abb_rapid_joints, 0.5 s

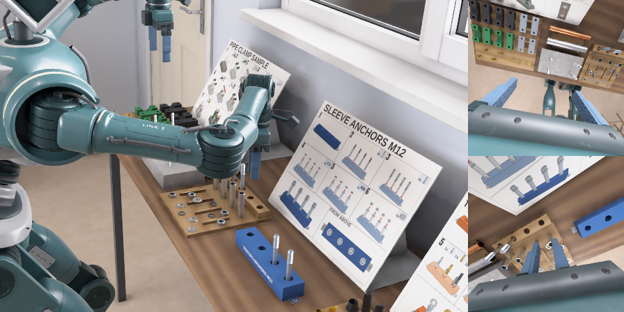R joints 81 32 -79 88 -97 97 -110, 509 -148 894, -1 0 -100, -27 -96 1, 24. L joints 116 55 -87 106 -69 108 -125, 402 253 1089, 0 0 -100, 0 -100 0, 110. Torso joints 335. Base. Camera -84 -1330 1547, 38 82 -42, 92 -40 4
T_ROB_R: MoveAbsJ [81.4,32.2,-79.0,87.5,-97.2,96.6,-110.2], vmax, fine, tool0;
T_ROB_R: g_MoveTo 24.1;
T_ROB_L: MoveAbsJ [115.6,55.3,-87.0,106.2,-68.5,108.5,-125.1], vmax, fine, tool0;
T_ROB_L: g_MoveTo 110.0;
Set_torso [335.3];
Set_base [0.0,0.0,0.0];

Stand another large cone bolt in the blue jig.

T_ROB_R: MoveAbsJ [82.0,14.6,-80.8,72.6,-99.2,94.8,-107.5], vmax, fine, tool0;
Set_base [-0.1,-0.2,0.0];
